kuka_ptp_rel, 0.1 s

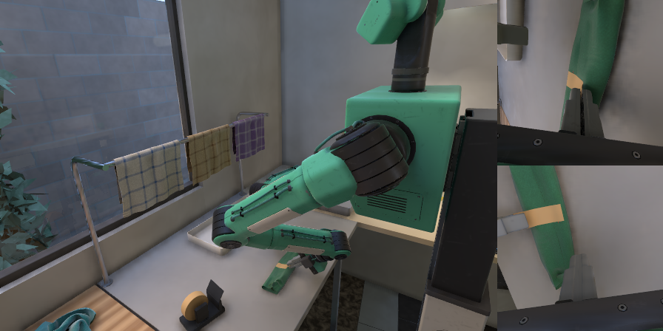R joints 50 18 -81 93 65 -93 -22, 443 -12 74, -24 -3 -97, 96 9 -25, 0. L joints 56 7 -133 113 3 -106 46, 347 31 37, 76 7 -65, -65 -6 -76, 2. Torso joints 792. Base. Camera -40 773 730, 56 -75 -34, -81 -58 -5

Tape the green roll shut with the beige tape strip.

R: PTP_REL {A1 -0.20, A2 -0.36, A3 -0.17, A4 0.04, A5 -0.23, A6 0.03, A7 0.42}
R: GRIP(2.4)
L: GRIP(2.3)
